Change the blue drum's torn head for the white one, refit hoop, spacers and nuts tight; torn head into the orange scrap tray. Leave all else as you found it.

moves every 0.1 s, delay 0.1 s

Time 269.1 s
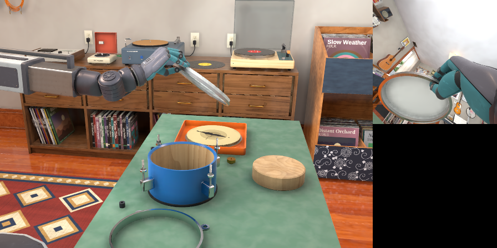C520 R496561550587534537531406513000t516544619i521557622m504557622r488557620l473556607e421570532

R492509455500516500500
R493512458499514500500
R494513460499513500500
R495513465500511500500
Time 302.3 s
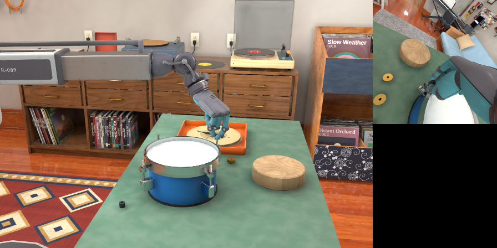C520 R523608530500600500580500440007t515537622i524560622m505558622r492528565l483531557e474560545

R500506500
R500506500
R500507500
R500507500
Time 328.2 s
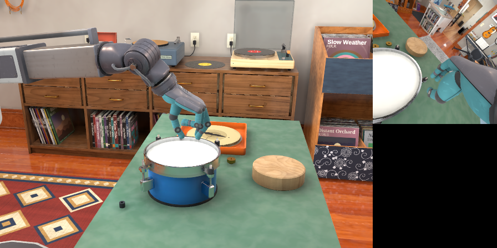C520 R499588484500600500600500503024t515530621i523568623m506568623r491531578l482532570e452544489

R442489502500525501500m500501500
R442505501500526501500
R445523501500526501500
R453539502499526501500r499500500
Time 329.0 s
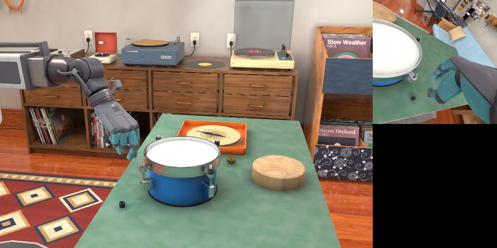C520 R460606485501600501575500434026t515528622i523568623m506568623r491531578l481532571e413556510

R492553501499517501500
R496544500500514501500
R498536500500511501500
R500525501500507500500
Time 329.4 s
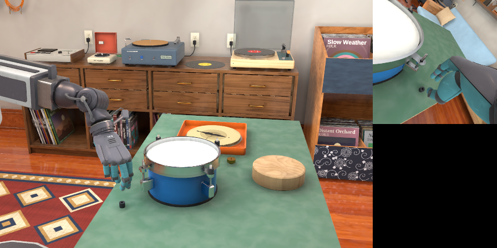C520 R456627485500600500557500418026t515528622i523568623m506568623r491531578l481532571e414574515

hold
R500503500
hold
hold
R500506501
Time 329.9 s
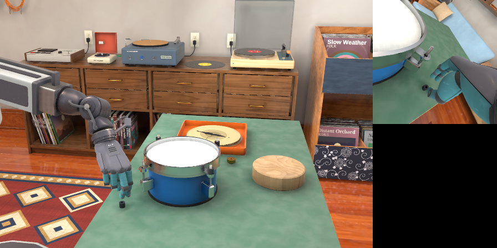C520 R456631485501600500554500416026t515528622i523568623m506568623r491531578l481532571e415579516

R499512501
R499518501
R499520501
R500517501
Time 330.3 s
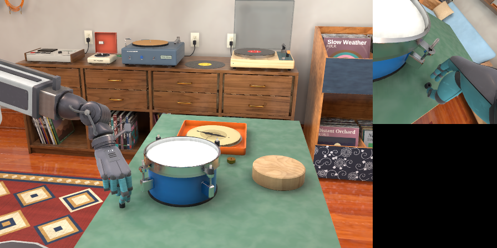C520 R456636486501600500554500416026t515528622i523568623m506568623r491531578l481532571e414582516

R500514501
R501508500
hold
R500501500
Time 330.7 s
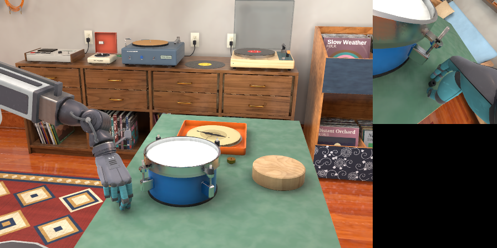C520 R456641486501600500554500416026t515528622i523568623m506568623r491531578l481532571e414586516

Rt500503500i500498500m500497500
Rt500506500i500494500m500494500
Rt500509500i500491499m500491500
Rt500504500i500495499m500496500
Rt500503500i500496499m500496500
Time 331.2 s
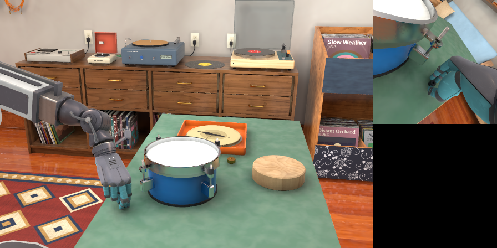C520 R456640486501600500554500416013t515534622i523561623m506562623r491531578l481532571e414586516

Rt500503500i500499500m500497500
hold
Rt500499500m499500500
Ri500499500
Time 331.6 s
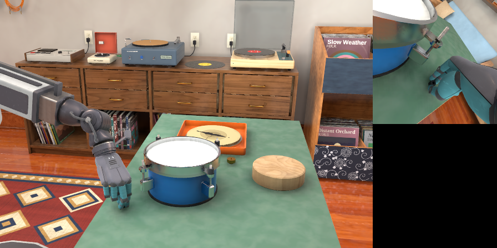C520 R456640486501600500554500416010t515535622i523560622m507560623r491531578l481532571e414586516

Rt500501499i500501500m500499499
Rt501507498m500496499r500500499l501500499
Rt501511497i499498500m500494498r501499496l502500497
Rt501511496l502499496
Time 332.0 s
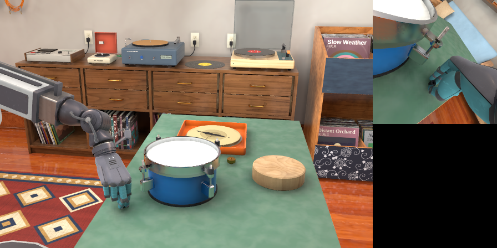C520 R456640486501600500554500416009t515536622i524561623m506559623r491531578l481532570e414586516

Rt500509497i499496499m500494498r500499496
Rt500507498i500497499r500499496l502499496
Rt500506498r500499496l502499496
Rr500499496
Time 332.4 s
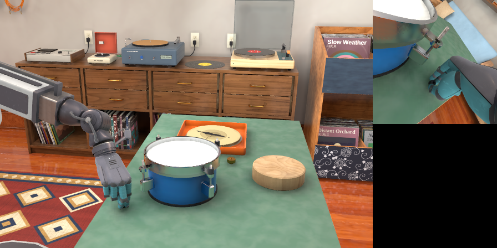C520 R456640486501600500554500416008t516537621i523561622m506559623r492530574l483531565e414586516

Rm500495498r500499496l501499496
hold
R500496500r500499496
R501487500r500499496l500501498
R501476500
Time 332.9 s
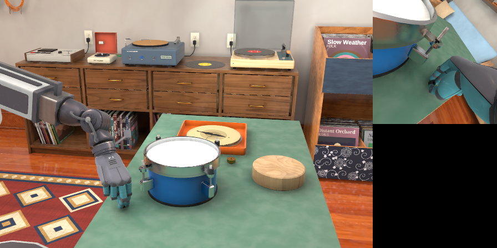C520 R456640486501600500554500416008t516537622i524560622m506559623r492529570l484530561e414586516

R502465501r500500496
R502456501l500501499
R503448501499500501500
R505443502t500509497m499494497r500500497
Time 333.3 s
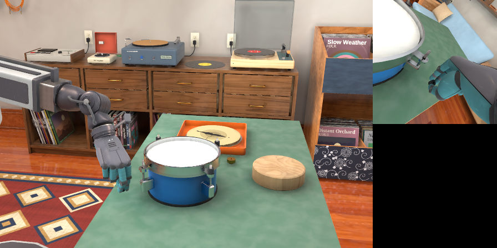C520 R456625486501600500554500416008t516537622i524560622m506559623r492528566l483531558e414574516

R508442503t500510496i499497499m499493497l501500499
R513447505t500511496i499496499r500500497
R519457507
R524476509
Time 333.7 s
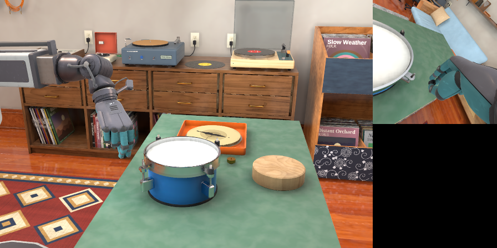C520 R459600487500600500554500416007t516538621i523561622m505558622r492528564l483531557e418554517

R528501510t499509497
R524518509t499507497m500495497
R514524506t499506498i500497499m501496498
R506519503500499500500t499507498m501495498
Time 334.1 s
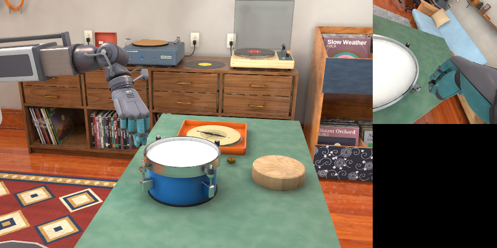C520 R469597491500600499554500416007t515538621i523561622m505558622r493528564l483531556e428552520

R502510501t499506498i500498500m500496499l500500501
Rt499507498
Rr499501499
Rm500495498
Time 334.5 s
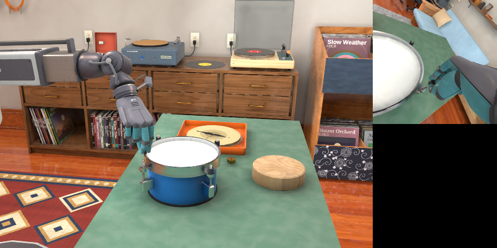C520 R471602492499600499554500416008t515537622i524561622m506558623r493528564l483531556e429555521

R500502500
R500504501
R500506501
R499507501
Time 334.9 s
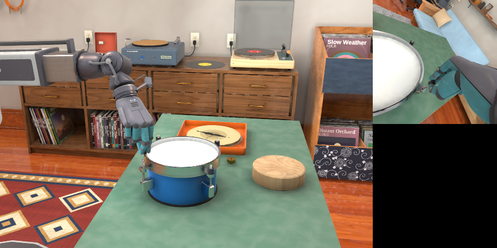C520 R471603492500600499554500416007t515537622i524560622m506558623r492529564l483531557e429556521

R499507500
R499506500
R499506500
R500506501
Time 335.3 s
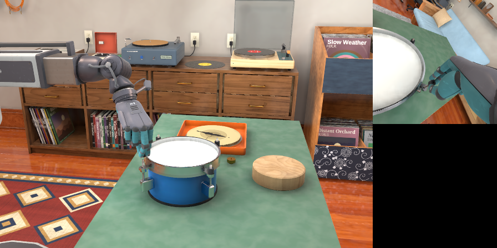C520 R470605492500600499554500416007t515537622i524560622m506558623r492529564l483531557e428558521

R501507501
R501507500
R500507500
R500506500
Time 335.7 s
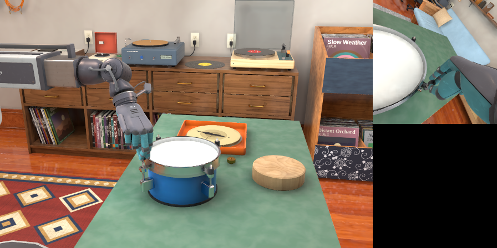C520 R470607492500600499554500416007t515537622i524560622m506558623r492529564l483531557e428560521

R500506500
R500507500
R500507500
R500506500
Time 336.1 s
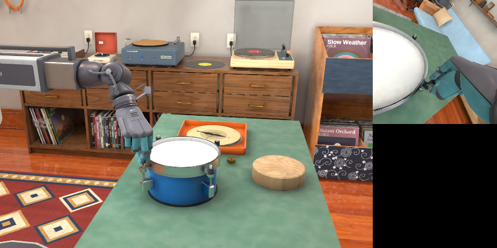C520 R470610492500600499554500416007t515537622i524560622m506558623r492529564l483531557e428562521

R501506500
R501507500
R500507500
R500507500t501507498l501500501
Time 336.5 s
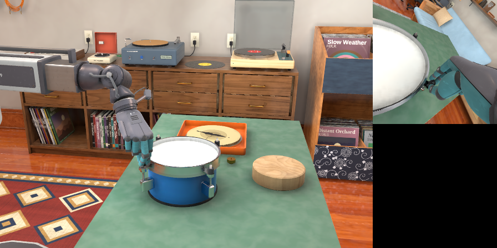C520 R470612492500600499554500416007t515537622i524560622m506558623r492529564l483531557e428563521

R500506500
hold
hold
R501501500t500504498m500497498r500500499
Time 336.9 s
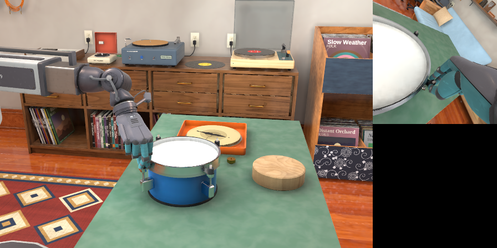C520 R470614492500600499554500416007t516537622i524560622m506558623r492529564l483531557e428565521

Rt500501500i500499500m500499500r500500499
Rt500499500i500501500m500501500r499500500l500500499
Rr499500500l500500499
Ri500501500m500501500r500500499l500501500
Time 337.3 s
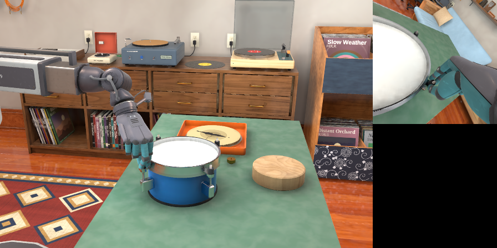C520 R470613492500600499554500416009t516536622i524561623m506559623r492529564l483531556e428565521

Rt500499500i500501500m500501500r501500500l500500501
Rt500497500i500504501m500504500
Rt500492500i500508500m500508500r500500503l500500502
Rt500490500i500509500m500511500r499499506l500500505
Ri500506500m500508500r499501509l500501510
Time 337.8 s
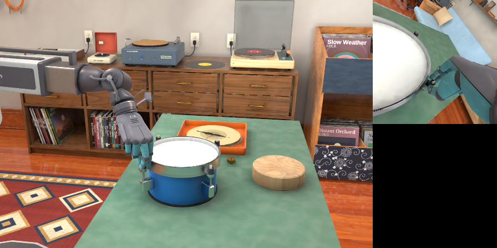C520 R470614492500600499554500416016t515533622i524565623m506563623r493529565l482531557e428565521

Ri500502500m500504500r499502509l500501508
Ri500500499r500501504l500501504
Rr500501503l500501502
Rr500501503l500501505
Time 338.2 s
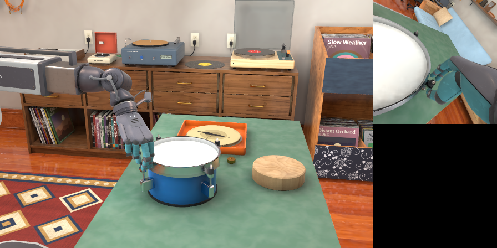C520 R470614492500600499554500416031t515525622i524570623m506570623r491530575l482532566e428565521

hold
Rl500500504
R500500500l500500501
Rl500500501
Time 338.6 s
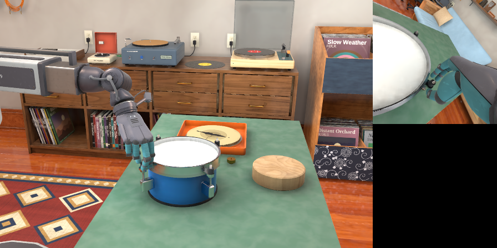C520 R470614492500600499554500416031t515525622i524570623m506570623r491531578l482532570e428565521

R500499500
R501492500
R501484500
R500481500
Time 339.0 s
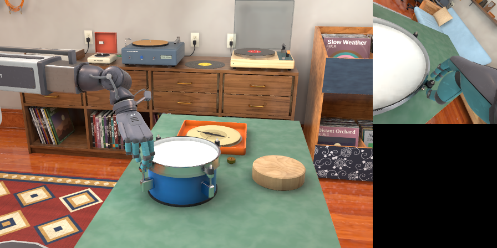C520 R470612492500600499554500416031t515525622i524570623m506570623r491531578l482532570e428563521

R500482500
R501490500
hold
R500501501
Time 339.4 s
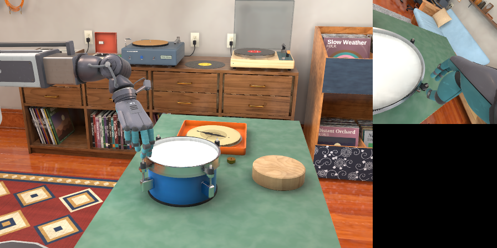C520 R470604492500600499554500416031t515525622i524570623m506570623r491531578l482532570e428557521

hold
hold
Rt499497501i499505501m500497499
Rt499486502i497516500m499488495
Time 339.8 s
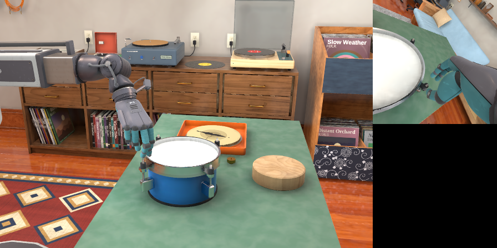C520 R470604492500600499554500416031t515525622i524570623m506570623r491531578l482532570e428557521

Rt500474501i496526498m499475481
Rt500470499i495527495m500474474
Rt500477498i494519496m501479472
Rm501490484
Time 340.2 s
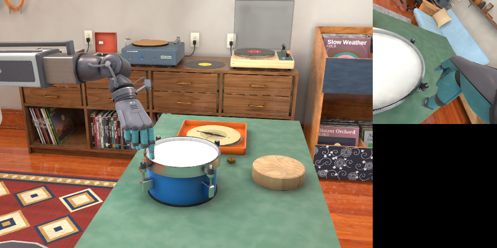C520 R470604492500600499554500416058t515498624i519598621m505544603r491531578l482532570e428557521

Rt500495499m501494492
Rm500498494
R501500500t500501500i499499501
R502493501500499500500t500505500i499495502
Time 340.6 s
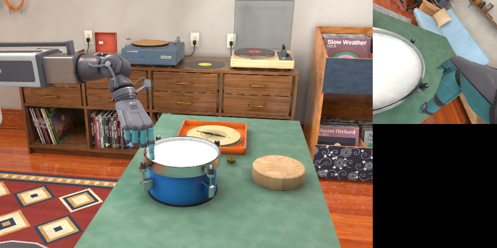C520 R470604492500600499554500416065t515490622i516603619m506537589r491531578l482532570e428557521

R504485505500496500500t500509500i499492502m500500499
R512481514500493500500t500511500i500490503
R521480524500491500500t500511499i500490502
R529485535501488500500t500511500i500492502
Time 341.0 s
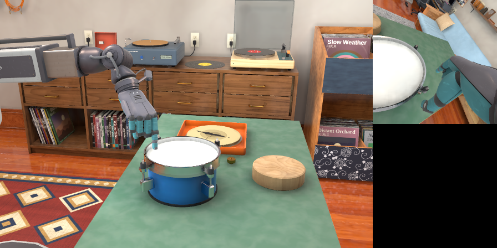C520 R474597496500600499560500420051t515500622i515594621m506537587r491531578l482532570e429552522

R534491542501485500500t500511500i500492501
R537498545500483500500t500510500i500492501
R538504546500482500500t500507500i500490501
R538509547501482499500t500505500i500491500
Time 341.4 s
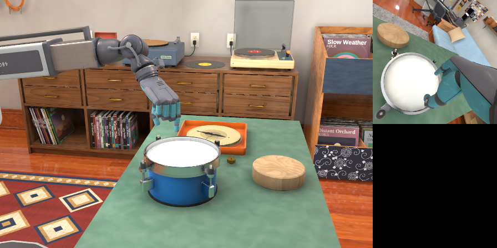C520 R488593514499600499576500435033t515512622i515584623m506537587r491531578l482532570e439548532

R537512546501482499500t500504500i500495500
R537515545501481499500t500505500i500496500
R537519544501481499500t500506500
R535525543501481500500t500497500i500498500
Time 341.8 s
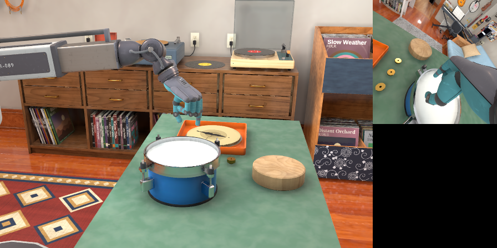C520 R504598534499600499591500458024t515518622i515576623m506537587r491531578l482532570e451551543

R533530541501482500500t500502499i500491499m500499498r500500498l501500499
R530537537501482499500t500498500i499497500m500499500r499500500l501500501
R526542531501483499500t500503500r499500500
R519545523501486499500t500503500m500500501r500500501l500500501
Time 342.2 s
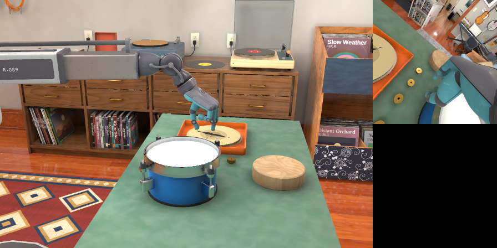C520 R517611551499600499599501484020t515518622i515571623m506536586r491531578l482532570e463561551

R512544515501489499500i500501500
R506537508501492499500i500501500r500500499
R502528503501494500500r500500499
R500515500
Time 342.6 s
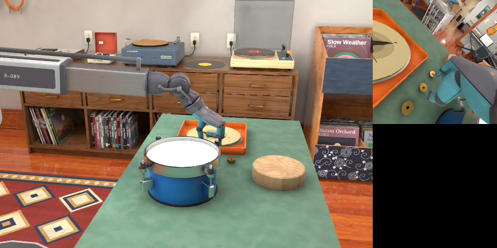C520 R522627557500600500600500499018t515521622i515573623m506536587r491531579l482532571e469576553

R500506499
hold
hold
R500507500
R500513501
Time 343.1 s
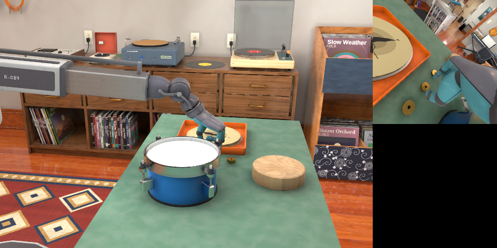C520 R522630557500600500600500501018t515521622i515573623m506536587r491531578l482532570e469579552

R500519501
R500521500
R500519500
R500514500
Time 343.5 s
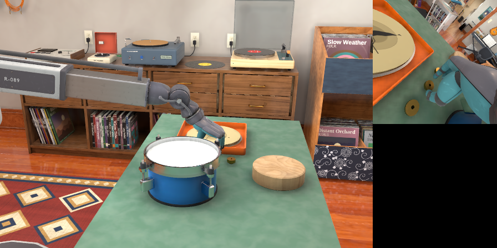C520 R522637557499600500600500501018t515521622i515573623m506536587r491531578l482532570e469585553

R500508500
hold
hold
Rt500503500i500493499
Rt500504500i501491499
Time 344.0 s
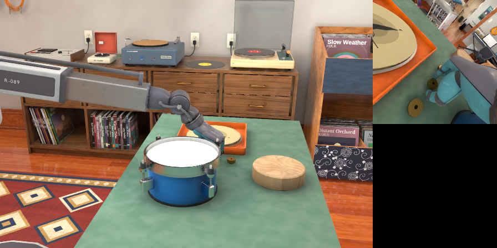C520 R522640557500600500600500501018t515521622i515573623m506536587r491531578l482532570e469588553

Rt500504500i501493499
Rt500504500i500498500
Rt500504500
Rt500501500i500503501
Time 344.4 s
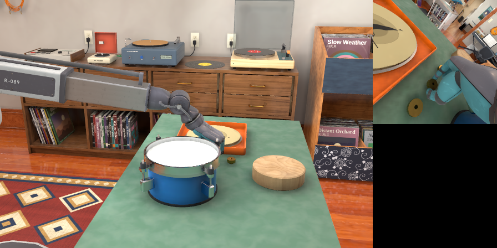C520 R522640557500600500600500501011t515525622i516566622m506536587r491531578l482532570e469588553

Rt501506498i501496499m500499498r500499497l501500499
Rt501511497i502490498m500498496r500499496l502499496
Rt501516496i502484497m500498496r500499496
Ri502486497m500498496r500499496l502499496
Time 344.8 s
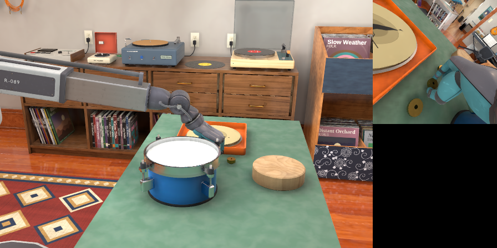C520 R522640557500600500600500501008t516528621i516566623m506535585r491531577l482532569e469588553

Rm500498496r500499496l502500496
Ri502486497m501499496r500499496l501499496
Rm501499496r500499496l501499496
R500496500t501514495m500499496r500499496l501499496
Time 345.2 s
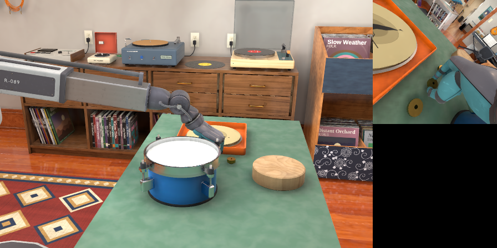C520 R522640557500600500600500501005t515529622i516565623m506533580r492530573l484531563e469588553

R500487500500499500500m500499496r500499496
R500474499500496500500m500499496r500499496
R501462497500494499500t501513496m500499496r500499496l500501499
R501452493500491500500
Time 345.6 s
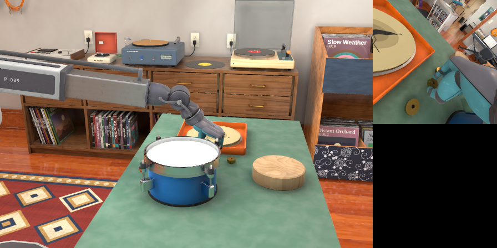C520 R522634557500600500600500503004t516530621i516566623m507532576r492528569l484530559e469582552

R501445487500488500500m500500497r500500496l500501499
R502444477500487500500
R503448468500486500500
R503458460500487500500m500501498r500500497
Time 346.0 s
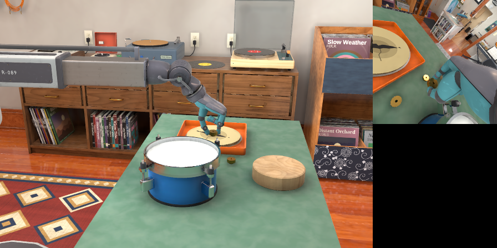C520 R522611551500600500598500519004t516530621i516566623m507532572r492528566l483531557e470563544

R503470455501488500500
R503486460500491500500
R503503472500494500500
R501510485500497500500
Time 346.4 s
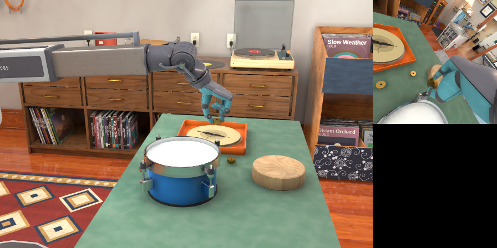C520 R523598534500600500593500536005t516530621i516566623m507533570r492528565l483531557e474551525

hold
R500503499
hold
hold
R500502501
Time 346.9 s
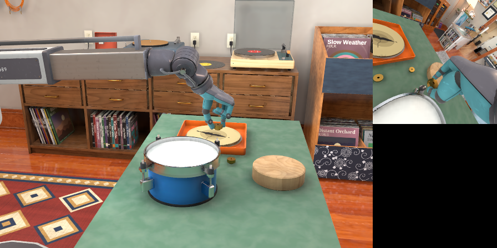C520 R524600530500600500592500538005t516530621i516566623m507533570r492528565l483531557e475553521

R500504501
R501505500
R501506500
R500506500
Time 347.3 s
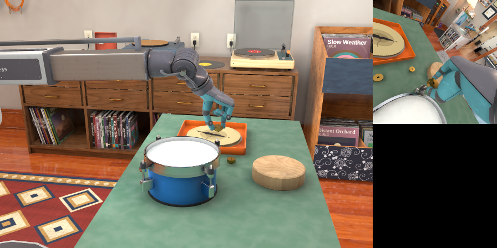C520 R524601530500600500592500538005t516530621i516566623m507533570r492528565l483531557e475554521

R500506500
R500505500
R500505500
R500505500
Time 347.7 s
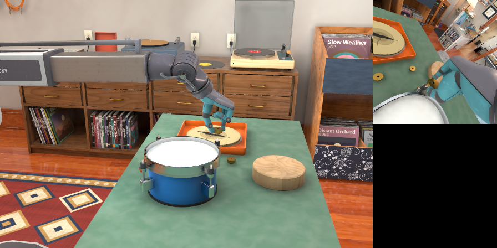C520 R524603530500600500592500538005t516530621i516566623m507533570r492528565l483531557e475556521

R500506500
R500506500
R500506500
R500507500
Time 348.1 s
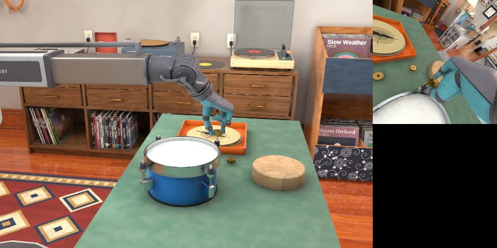C520 R524605530500600500592500538005t516530621i516566623m507533570r492528565l483531557e475558521

R500507500
R500507500
R500507500
R500505500
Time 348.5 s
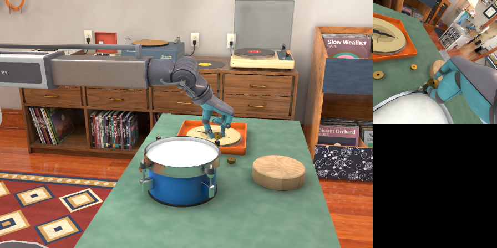C520 R524608530500600500592500538005t516530621i516566623m507533570r492528565l483531557e475560521

hold
R501501500
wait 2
R500501500500521500500
R500502500500542500500
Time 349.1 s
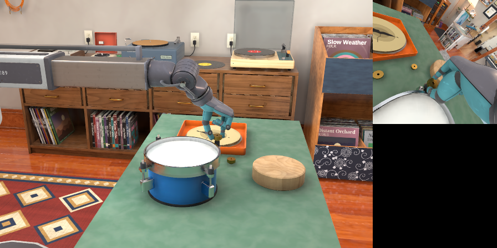C520 R524609530500600500594500535005t516529622i516565623m507533570r492528565l483531557e475561521

R500502500499551500500
R501501500499549500500t502510497i501489498l500501500
R501501500499531500500t500503499i500496499r500500499l501500500
R500501500499512500500t500499500i500501500r500500501l500500501
